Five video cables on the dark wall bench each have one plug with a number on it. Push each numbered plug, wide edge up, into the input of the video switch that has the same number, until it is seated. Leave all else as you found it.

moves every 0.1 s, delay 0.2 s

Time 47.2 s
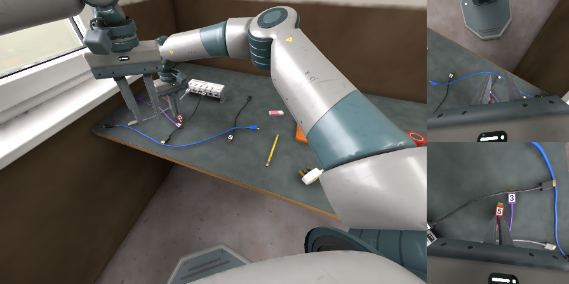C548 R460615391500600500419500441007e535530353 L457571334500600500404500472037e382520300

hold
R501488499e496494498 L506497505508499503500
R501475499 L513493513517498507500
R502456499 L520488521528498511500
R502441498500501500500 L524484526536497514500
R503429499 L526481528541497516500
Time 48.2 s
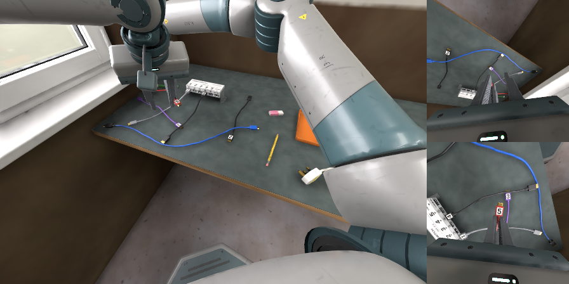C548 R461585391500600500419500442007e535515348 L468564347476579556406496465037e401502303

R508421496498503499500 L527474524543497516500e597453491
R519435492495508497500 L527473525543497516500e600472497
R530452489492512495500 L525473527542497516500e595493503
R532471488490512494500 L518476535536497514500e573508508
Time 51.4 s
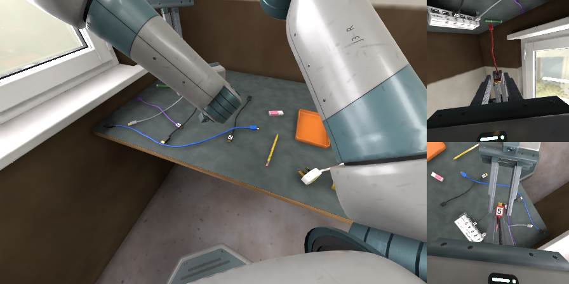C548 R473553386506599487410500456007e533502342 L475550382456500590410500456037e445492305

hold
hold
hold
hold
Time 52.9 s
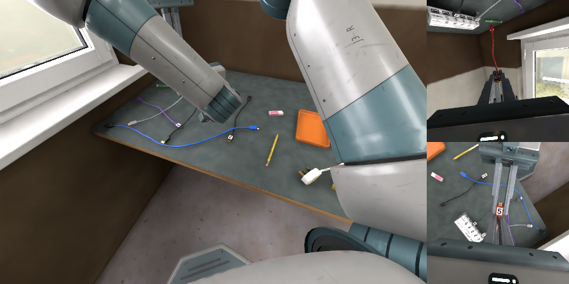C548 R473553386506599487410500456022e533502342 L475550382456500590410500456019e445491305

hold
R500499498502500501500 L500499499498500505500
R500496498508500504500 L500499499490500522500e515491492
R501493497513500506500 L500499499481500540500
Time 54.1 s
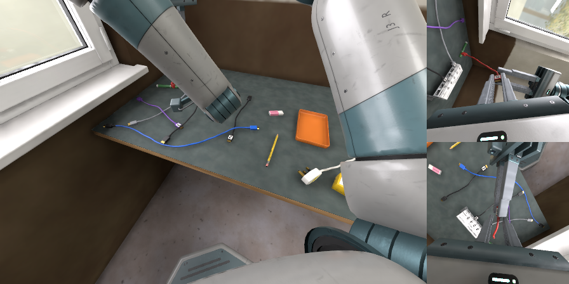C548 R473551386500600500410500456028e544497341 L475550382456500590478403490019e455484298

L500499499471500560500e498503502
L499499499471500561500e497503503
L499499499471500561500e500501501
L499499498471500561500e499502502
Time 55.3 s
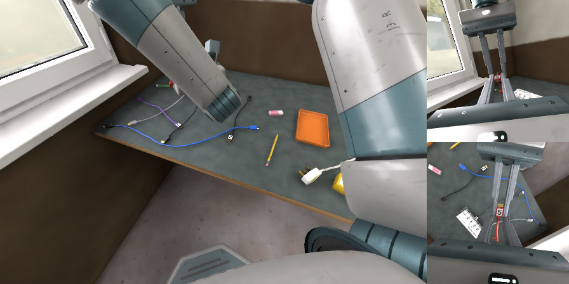C548 R473551386500600500410500456028e544497341 L475550382456501590590503544019e455484298

L499499499
hold
hold
hold
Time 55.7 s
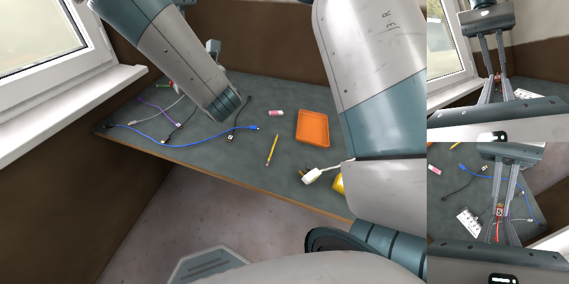C548 R473551386500600500410500456028e544497341 L475550382456501590590503544019e455484298

hold
hold
hold
R500499498500500500472
hold
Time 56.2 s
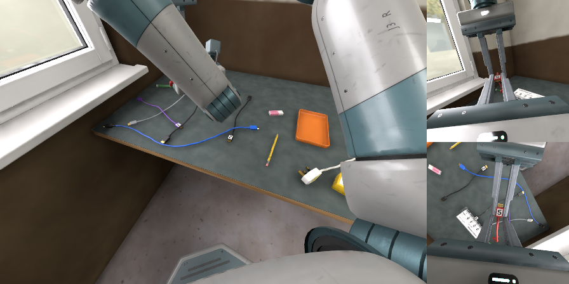C548 R473551386500600500410500456028e544497341 L475550382456501590590503544019e455484298

hold
hold
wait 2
L498499498500500500519
hold
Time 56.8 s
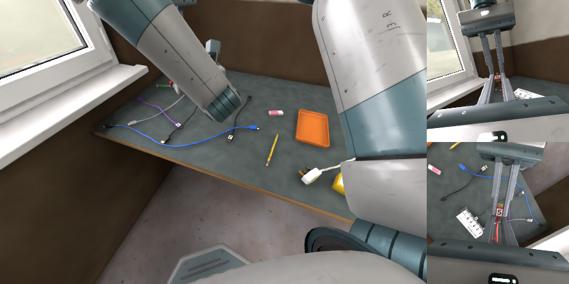C548 R473551386500600500410500456019e544497341 L475550382457501590590503543019e455484298

R499499499 L499499499
hold
L502499494e498504504
L507499484e495507506
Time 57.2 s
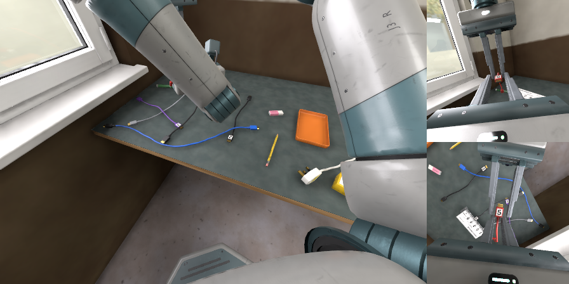C548 R473551386500600500410500456019e544497341 L474550382457501590590503543038e455484298

R501498498501495500500 L511499469499500499500e494505505
R503498496500485500500 L512500453496500498500e495498499
R506497494500471500500 L501502446490499495500
R509498492500459500500 L480504446480499490500
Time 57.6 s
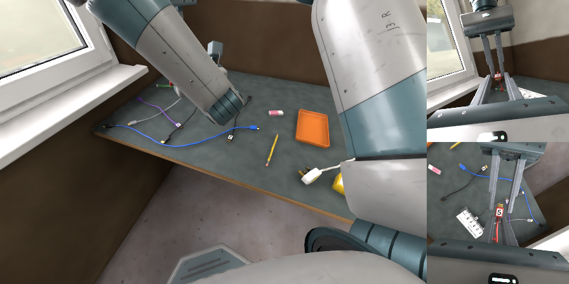C548 R473551386500600500411500454019e544497341 L477550376457502590590503543038e453484298

R510498492500450500500 L458507453471499486500
R509498492499445500500e512508505 L443508461465500483500
R508498492499444500500 L437509466463500481500
R509498492499443500500 L437508468462500481500
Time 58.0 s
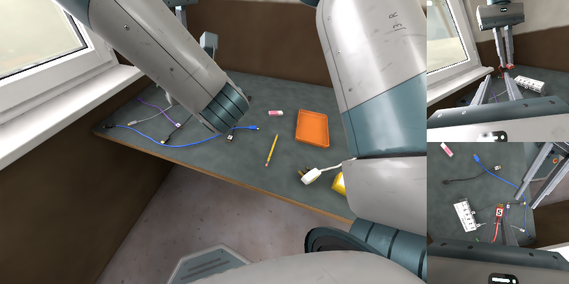C548 R476551384500600500441500419019e548499343 L470552360457526587590504543038e431477292

R510498492499443500500 L438507468462500480500
R511498492499443500500 L439506467462500480500
R511499493499443500500 L442505468464500481500
R511501493499443500500 L447504470467501483500e429531468
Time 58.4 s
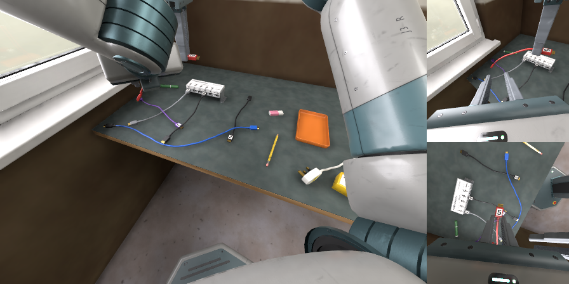C548 R479550382500600500501500400019e553501344 L450554350467567566590503542038e394479278

R511503494499443500500 L458502475473501486500e449527476
R513505494499443500500 L470501481481500490500
R513515495499447500500e514516507 L482500487488500494500
R513529499499454500500 L491499493
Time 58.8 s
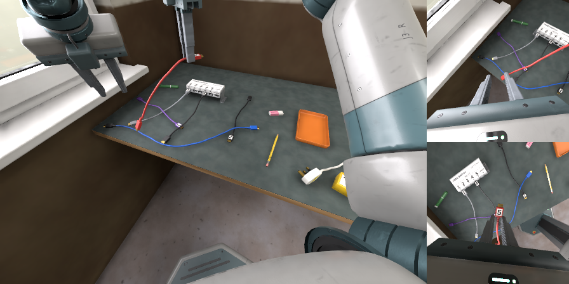C548 R483551380501600499567499426019e558505347 L432556341483592536591501541038e374488269

R511544506499466500500 L496499497497500499500
R509557515
R508563523500491500500
R507565530
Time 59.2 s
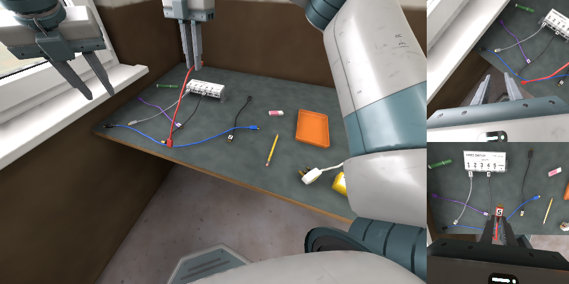C548 R486563382501600499592498460019e562513350 L429556339486594531591501541038e371490268

R508563534
R508560535
R507556533
R506551529e494529507
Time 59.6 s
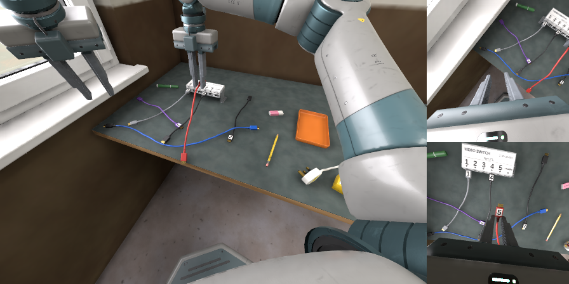C548 R489584392502600498593498463019e563526354 L429556339486594531591501541038e371490267

R505546525e494525505
R504540521
R504531518
R505519516
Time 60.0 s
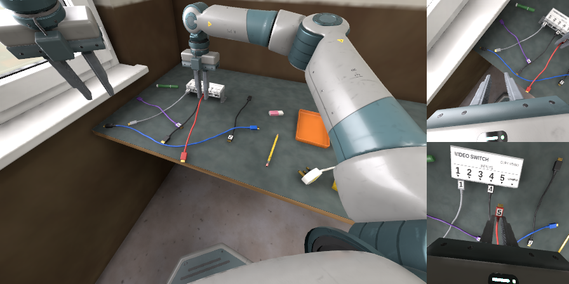C548 R490599400502600499593498463019e562535356 L429556339485594531591501541038e371490267

R505509512
hold
R502500503
hold
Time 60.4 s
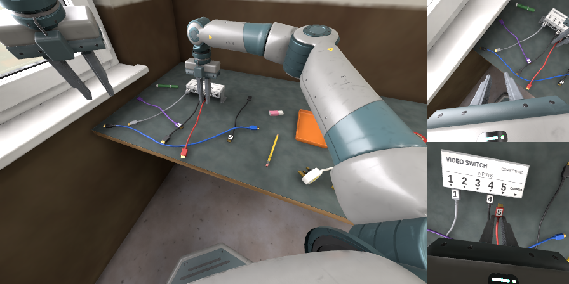C548 R492606405501600499593498463019e561538357 L429556339485594531591501541038e371490267

hold
hold
hold
hold
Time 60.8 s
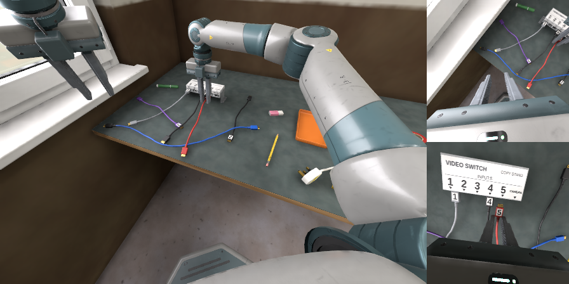C548 R492606406501600499593498463019e560538357 L429556339485594531591501541038e371490267

hold
hold
L501499499
R501498499
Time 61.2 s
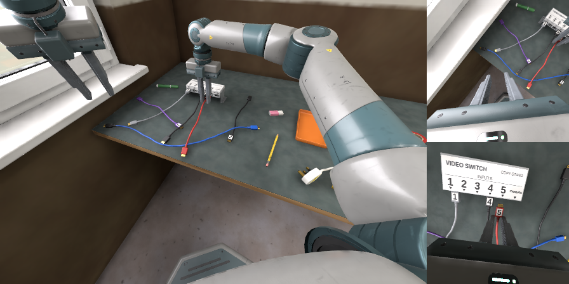C548 R492606406501600499593498463019e560538357 L430556339485594531591501541038e371490267

hold
L501499499
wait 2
R503507498501500501500
R505514496
R506519496501500502500
R505518496
R503516497
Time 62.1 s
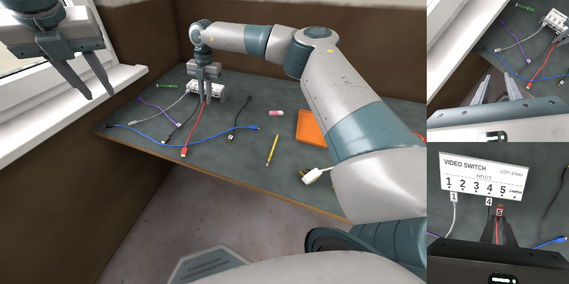C548 R493608406501600500593499463019e563540357 L430556339485594531591501541038e372490268

R502513497
R501508498
R501504499
hold
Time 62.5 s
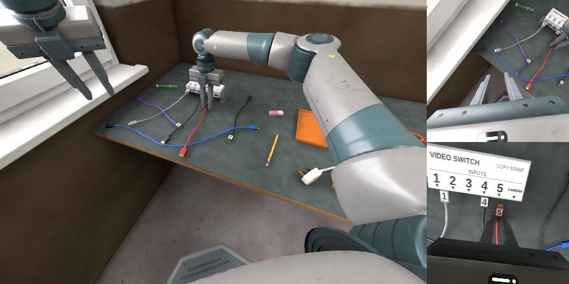C548 R494614405500600500593501463019e565542357 L430556339485594531591501541038e372490267

hold
hold
R500499499500500500510
hold
